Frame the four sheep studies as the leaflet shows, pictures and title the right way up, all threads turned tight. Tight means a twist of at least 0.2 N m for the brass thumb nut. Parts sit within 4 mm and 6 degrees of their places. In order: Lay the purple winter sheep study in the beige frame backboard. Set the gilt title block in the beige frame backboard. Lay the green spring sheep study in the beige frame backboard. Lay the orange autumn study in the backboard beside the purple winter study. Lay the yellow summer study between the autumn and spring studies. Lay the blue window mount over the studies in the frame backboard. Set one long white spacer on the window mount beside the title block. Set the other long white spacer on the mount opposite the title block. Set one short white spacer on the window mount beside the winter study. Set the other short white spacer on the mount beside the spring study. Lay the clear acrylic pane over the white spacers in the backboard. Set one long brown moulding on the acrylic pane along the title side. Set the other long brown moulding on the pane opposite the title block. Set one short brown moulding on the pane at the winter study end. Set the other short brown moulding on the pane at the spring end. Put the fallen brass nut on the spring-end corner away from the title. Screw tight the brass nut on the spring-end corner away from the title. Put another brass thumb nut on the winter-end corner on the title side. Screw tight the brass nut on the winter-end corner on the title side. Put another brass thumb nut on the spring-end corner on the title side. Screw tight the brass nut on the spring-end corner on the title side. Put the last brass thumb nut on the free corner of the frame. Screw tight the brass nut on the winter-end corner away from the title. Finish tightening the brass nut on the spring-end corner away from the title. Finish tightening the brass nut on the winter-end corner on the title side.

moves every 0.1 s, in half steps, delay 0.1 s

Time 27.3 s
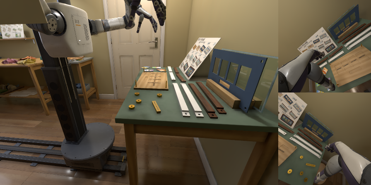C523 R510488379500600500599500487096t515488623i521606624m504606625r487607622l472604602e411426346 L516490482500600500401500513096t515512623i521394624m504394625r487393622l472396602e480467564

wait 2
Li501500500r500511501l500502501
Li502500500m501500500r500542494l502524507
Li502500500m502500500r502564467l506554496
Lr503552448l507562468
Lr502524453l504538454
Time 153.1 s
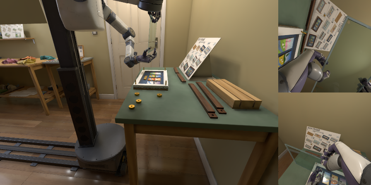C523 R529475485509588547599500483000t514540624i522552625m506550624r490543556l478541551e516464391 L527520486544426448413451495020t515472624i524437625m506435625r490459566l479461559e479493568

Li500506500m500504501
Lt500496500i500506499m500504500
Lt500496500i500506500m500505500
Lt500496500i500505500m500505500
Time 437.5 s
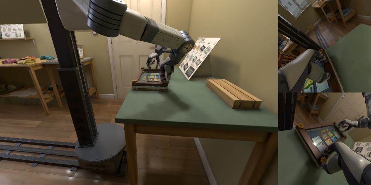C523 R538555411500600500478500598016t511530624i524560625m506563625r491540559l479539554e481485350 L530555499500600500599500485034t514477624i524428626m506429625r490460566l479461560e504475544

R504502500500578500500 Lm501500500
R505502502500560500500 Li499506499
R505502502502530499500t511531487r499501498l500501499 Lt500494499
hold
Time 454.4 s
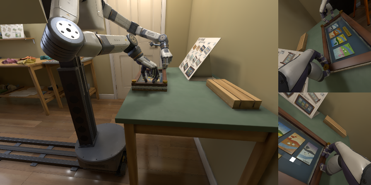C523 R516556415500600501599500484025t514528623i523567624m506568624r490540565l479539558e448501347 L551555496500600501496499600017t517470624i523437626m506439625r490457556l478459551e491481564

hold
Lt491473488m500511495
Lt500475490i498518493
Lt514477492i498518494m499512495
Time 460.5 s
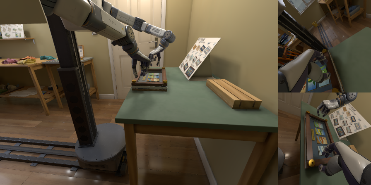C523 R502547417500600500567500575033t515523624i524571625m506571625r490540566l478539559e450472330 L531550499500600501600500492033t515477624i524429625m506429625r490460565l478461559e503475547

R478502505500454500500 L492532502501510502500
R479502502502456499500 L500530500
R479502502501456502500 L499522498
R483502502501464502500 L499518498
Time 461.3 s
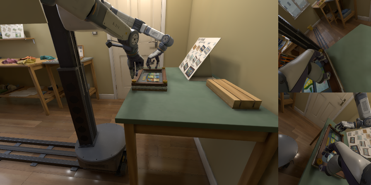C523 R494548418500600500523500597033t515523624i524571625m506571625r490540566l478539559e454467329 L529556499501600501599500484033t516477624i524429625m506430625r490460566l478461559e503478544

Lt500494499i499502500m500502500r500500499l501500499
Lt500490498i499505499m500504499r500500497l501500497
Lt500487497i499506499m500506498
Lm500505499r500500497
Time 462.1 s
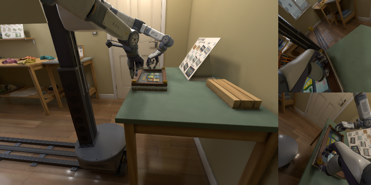C523 R494548418500600501523499597033t515523624i524571625m506571625r490540566l478539559e454467329 L529556499499600502599501484017t516465622i524431624m506435624r490460560l479461555e503478544

Lt499508502i500500501m500497501r500499499l500499499
Lt499509502m500497501r500498500
R505506502 L504524500498498496500t499510502i500499501m500497501r500498501l500500501
R505520502498500501500 Lm500497501r500499502l500500502
R504532500 Lm500497501r500500503l500500503
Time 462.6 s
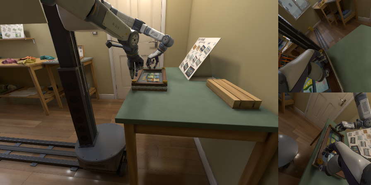C523 R494549418500600501523500597033t515523624i524571625m506571625r490540566l478539559e454467329 L529556499499600502599501485020t516467622i524431624m506433624r490459560l479460554e503478544

R504532500 Lt499509502r500501503
R504524500 Ll500501502
R504514500 Li500499501r500500502
hold
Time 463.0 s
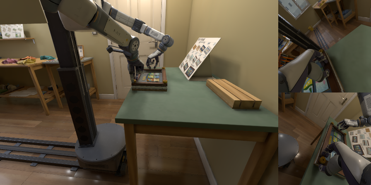C523 R494555418500600500523500597033t515523624i524571625m506571625r490540566l478539559e455471330 L529556499499600502599501485021t516468622i524431624m506433624r490460563l478461557e503478544

Lr500500501l501500501
Lm500497501
Rm500501500
R504500503500494500500
R505500502500480500500
R505500502500454500500t500499500
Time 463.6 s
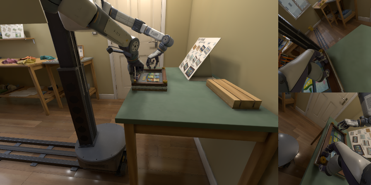C523 R494555418500600500521500598033t515523624i524571625m506571625r490540566l478539559e455471331 L529556499499600502599501485021t516468622i524431624m506432624r490459564l479461558e503478544

R505498502500430500500 Lr500500501
R505498502501414502500
R505500502501400502500
R505502502500392500500e572536548
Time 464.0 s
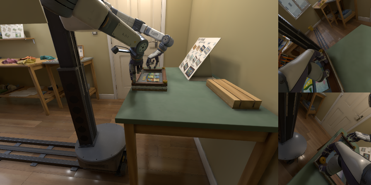C523 R494554418500600500475500597034t515522624i523571625m506571625r490540566l478539559e462474334 L529556499499600502599501485021t516468622i524431624m506432624r490459565l479461558e503478544

R505506502498390501500
R506506499498414501500
R504504500499458503500
R504502500498488501500
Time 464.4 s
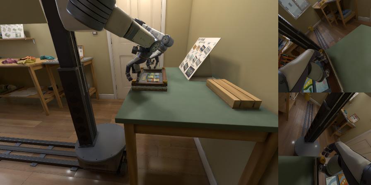C523 R494555418500600501417500555034t515522624i523571625m506571625r490540566l478539559e476481344 L529556499499600502599501485021t516468622i524431624m506432624r490459565l479461558e503478544

hold
R504502500
Rt500504500i500497500m500496500
hold
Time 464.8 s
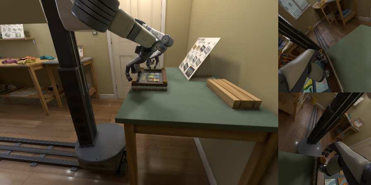C523 R494555418500600500414500551034t515522624i523571625m506571625r490540566l478539559e477481345 L529556499499600502599501485022t516468622i524431624m506432624r490459565l479461558e503478544

Rt500504500i500497500
Rt500504500i500497500m500496500
Ri500497500m500496500
Rt500503500i500497500m500496500
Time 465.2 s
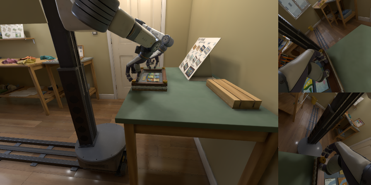C523 R494555418500600500414500551024t515527624i523567625m506566625r490540566l478539559e477481345 L529556499499600502599501485022t516468622i524431624m506432624r490459565l479461558e503478544

Rt500499500i500497500m500496500
Ri500497500m500501500
Ri500497500
Ri500496500
Rt500506499i500499500m500497499
Rt501515496i499495498m500492498r500500498l500500498
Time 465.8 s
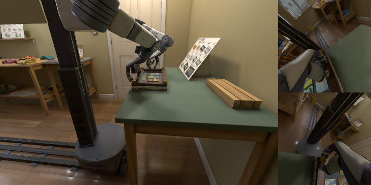C523 R494555418500600500414500551023t515527624i524563625m506565625r490540566l478539559e477481345 L529556499499600502599501485022t516468622i524431624m506432624r490459565l479461558e503478544

Rr500500497l501500497
Rt501514496i499494498
R504502500501516502500t501516495i499492498m500492497r500500497l501501497
R503502501500548500500t501519494i499490497m500491496r500500497
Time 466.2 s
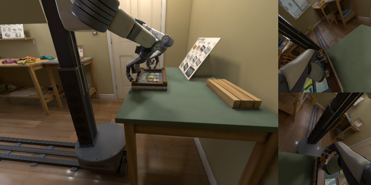C523 R494555418500600500415500552019t515530624i524563625m506563625r491540563l479539557e477481345 L529556499499600502599501485022t516468622i524431624m506432624r490459565l479461558e503478544

R503502501498570501500t502519494l500500498
R504502500500576500500t504520494m499490496r500500497l500500498
R505502502500578500500t506522493i498491497m499489496l500500498
R505502502500578500500t507525492i498490497m499487495r499501497l500501498
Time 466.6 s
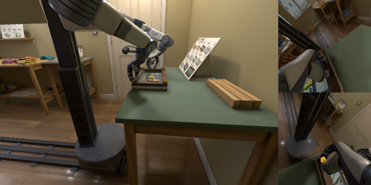C523 R494555418500600500450500587017t512530624i524561625m506563625r491540559l479540554e468478338 L529556499499600502599501485022t516468622i524431624m506432624r490459565l479461558e503478544

R504502500500578500500t507527490i497488496m499486494l500501498e458466470
R504502500500576500500t508529488i497487495m499485493
R505502502502560499500t508528489r500501499l500501499
R505502502502530499500t509528489
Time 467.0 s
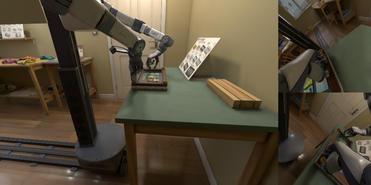C523 R494555418500600499503501600016t511531623i524561625m505563625r490541557l478541552e459472332 L529556499499600502599501485022t516468623i524431624m506432624r490459565l479461558e503478544

hold
R507502501t511528489r500502499
hold
R507502501498516501500t512529488
R507502501498544501500
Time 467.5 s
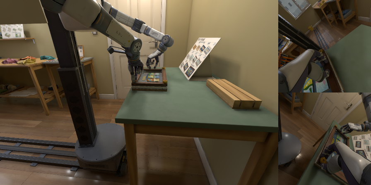C523 R494555418500600500511500599016t511531624i524561624m505563625r490543556l478542551e457471331 L529556499499600502599501485022t516468623i524431624m506432624r490459565l479461558e503478544

R507502501500550500500e464506492
R506502499502530499500
Rt513529488m500484493
hold
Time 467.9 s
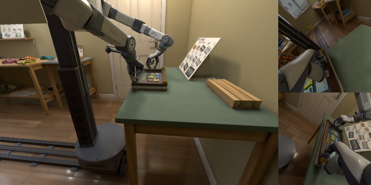C523 R494555418500600500536500593016t511531624i524561624m505563625r490543556l478542551e452472330 L529556499500600502599501485022t516468623i524431624m506432624r490459565l479461558e503478544

R507502501499502503500
hold
Rt514529488m499483492
R506502499500514500500
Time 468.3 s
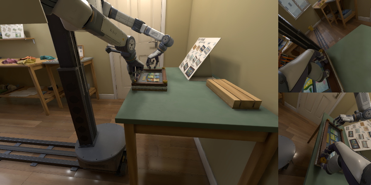C523 R494555418500600500537500593016t511531624i524561624m506563625r490543556l478542551e452472330 L529556499499600502599501485022t516468623i524431624m506432624r490459565l479461558e503478544

R504504500498540501500
R504502500498552501500t515529487
R506502499500536500500
hold
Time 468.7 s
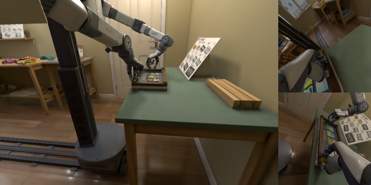C523 R494555418500600500556500583017t512531624i524561624m507564625r490543556l478542551e448474330 L529556499499600502599501485022t516468623i524431624m506432624r490459565l479461558e503478544

hold
R506502499500486500500
R506502499500470500500t516529487
R506502499499462503500
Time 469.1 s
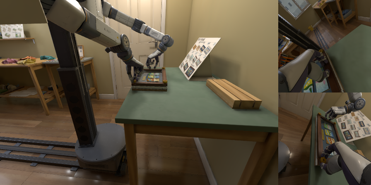C523 R494555418500600500556500583017t512531623i524561624m507563625r490543556l478542551e448474330 L529556499499600502599501485022t516468623i524431624m506432624r490459565l479461558e503478544

R505502502499462503500
R504502503501462502500
R503502501501464502500t509529488i497485494
R501502502501478502500
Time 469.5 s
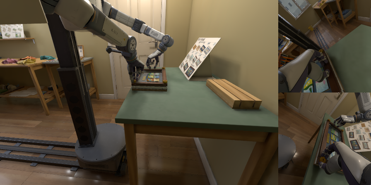C523 R495555418500600500530500595017t520531624i524563625m506562625r490543556l478542551e454471330 L529556499499600502599501485022t516468622i524431624m506432624r490459565l479461558e503478544

Rt504528489m499486493
hold
hold
R501502502498486501500t503528488i497485495
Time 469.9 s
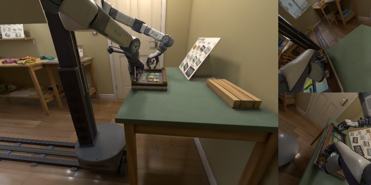C523 R495555418500600500521500598016t521531624i524563625m505561624r490543556l478542551e455471331 L529556499499600502599501485022t516468622i524431624m506431624r490459565l479461558e503478544

R501502502498470501500
R500502500501464502500t502528489
R500502500501466502500t500527489m500488494
R498502501498478501500
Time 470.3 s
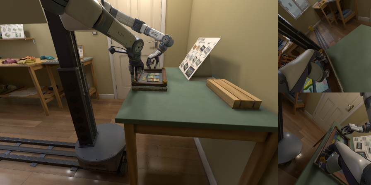C523 R495555418500600500503500600015t523531624i523564625m505560624r490543556l478542551e458472332 L529556499499600502599501485022t516468622i524431624m506431624r490459565l479461558e503478544

R498502501498492501500t496526489i498483494
hold
Rt494526489
hold
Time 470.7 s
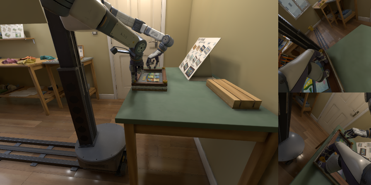C523 R495555418501600500494500600015t524532623i523564625m504559624r490543556l478542551e459473332 L529556499499600502599501485022t516468622i524431624m506431624r490459565l479461558e503478544

R498502501499514503500t493526489
R498502501499528503500
R500502500498534501500t492527489m501489494
R500502500500536500500
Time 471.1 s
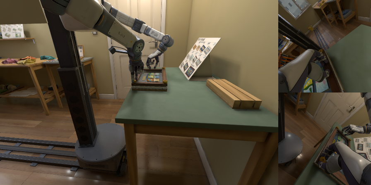C523 R495555418500600500507500600016t521531624i523563625m504560624r490543556l478542551e458472332 L529556499499600502599501485022t516468622i524431624m506431624r490459565l479461558e503478544

R502502499500536500500
R503502501499536503500t496527489i498485495
R503502501499536503500
R504502500500536500500
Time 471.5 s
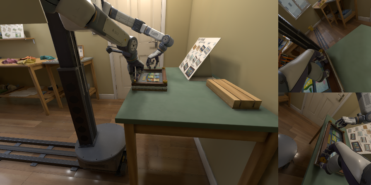C523 R494555418499600500533500594017t515531624i523562625m505562625r490543556l478542551e454471330 L529556499499600502599501485022t516468623i524431624m506432624r490459565l479461558e503478544

R504502500500536500500
R507502501500536500500t501520493i499491497m500488494l500500499
R507502501498536501500t503518494i499492497
R506502499498534501500t505520493m500487494
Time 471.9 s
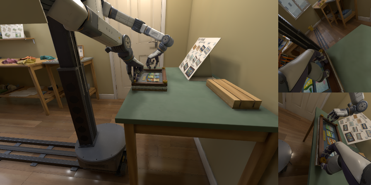C523 R494555418500600500556500583017t510531623i524561625m506563625r490543556l478542551e449473330 L529556499499600502599501485022t516469623i524431624m506432624r490459565l479461558e503478544

R508502498500522500500t507523492i498491497m500485493
Rt509526491i497490497m499483493
Rt510527490i497489496m499482492
hold
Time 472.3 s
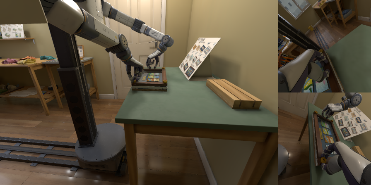C523 R494555418500600501567500575016t509531623i524560625m506564625r490543556l478542550e446475330 L529556499499600502599501485022t516469623i524431624m506432624r490459565l479461558e503478544

R508502498498504501500t511528489
R506502499498514501500
R506502499498526501500
R506502499500534500500t513528489
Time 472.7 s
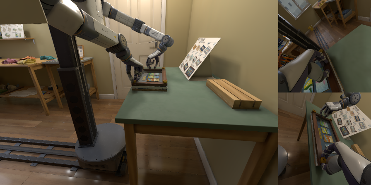C523 R494555418500600500571500570016t509531623i524561625m507563625r490543556l478542550e445476331 L529556499499600502599501485022t516469623i524431624m506432624r490459565l479461558e503478544

R504502500500534500500
R503502501498520501500
R503502501498508501500t514528489i497487496m499485493
hold
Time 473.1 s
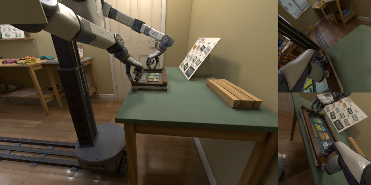C523 R494555418500600500583500556016t510531623i524561625m507562624r490543556l478542550e441480332 L529556499499600502599501485022t516469623i524431624m506432624r490459565l479461558e503478544

hold
Rt510522492i498490496m499488494 L503506501
Rt503508498i499496499m499496498 L503486501t499510502i500496501m500496501l500500501
R503500501t499499500i500501500m500501500 L504462503499498498500t499512501i500492501m500493501r500500501
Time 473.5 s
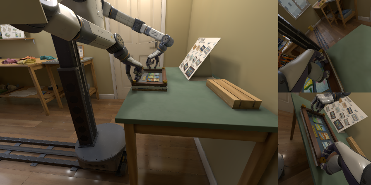C523 R494555418500600500583500556017t512530624i524561625m507562624r490543556l478542550e441481332 L529555499500600501599501485028t515473624i524431625m506430625r490459565l479461558e503478544

R502496499t499498499i500504500m500504500 L503442505499494498500t500511500i500491500m500491500l500500501e503468528
R503476496500498500500t500496500i500506500m500506501 L501440515500482500500t500508500m500493500l500500501e499468537
R505456493500494500500t503485500i501518500m500517501r500498504l501498502 L502448526498472501500e491472548
R511450478500480500500t503486501i499516500m500514501r500499503l501498505 L505462536498466501500e484484551
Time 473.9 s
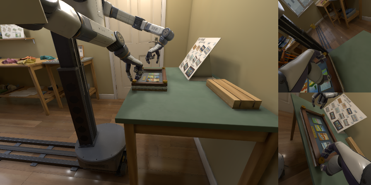C523 R495551417499600500582500557026t511526623i524566625m507567625r490543556l478542550e442479332 L529544501500600501600500494049t515485624i524422625m506421625r490459566l479461559e503473550

R518454466500466500500t503491500i499511500r500498507l500499504 L507472539500462500500e477488552
R522468455500458500500i499502500m499502500r500500504l500499506 L506478537500460500500
R524480451501454502500t501500500r500500504 L505480536500460500500
R523486452501458502500r500500502l501499504 L504482534498464501500
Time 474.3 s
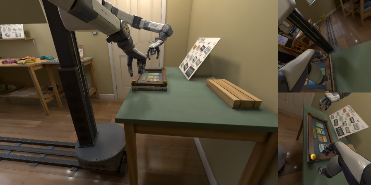C523 R499543410500600499565501576050t514514624i524580625m507579626r490541562l478539557e446462326 L531538509500600501598500522050t515486624i524421625m506421625r490459566l479461560e499469561

R524486456500460500500r500500502 L504482534498466501500
R521486458500458500500 L504484534500466500500
R522486455501456502500t501500500r500499501 L504482534500464500500
R521486458503458501500r500499501 L503484532500468500500
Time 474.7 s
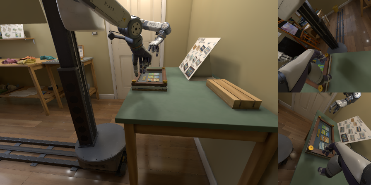C523 R503540400500600499539501592050t514514624i524579625m506579626r490541565l479539559e447453325 L532534517500600501589500546050t515486624i524421625m506421625r490459566l479461560e494468570

R517488467502466499500 L502488526500476500500
R511492478502476499500r500500501 L501492515500484500500
R506498490 L501496506500492500500
Le501492502
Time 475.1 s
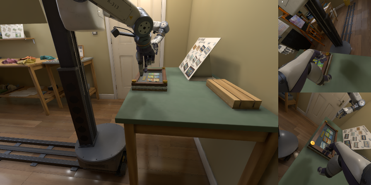C523 R507537394500600500519500598050t515514624i524579625m506579626r490540566l479539559e448453325 L532531521500600501580500560050t515486624i524421625m506421625r490459566l479461560e489467576

hold
hold
hold
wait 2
R496500500 L498500501
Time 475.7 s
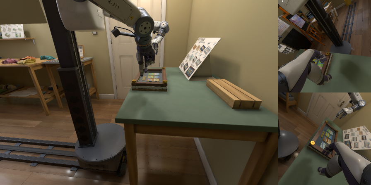C523 R507538394500600500518500598050t515514624i524579625m506579626r490541566l479539559e448453325 L532531521500600500580500560050t515486624i524421625m506421625r490459566l479461560e489466576

L496498502
hold
hold
hold
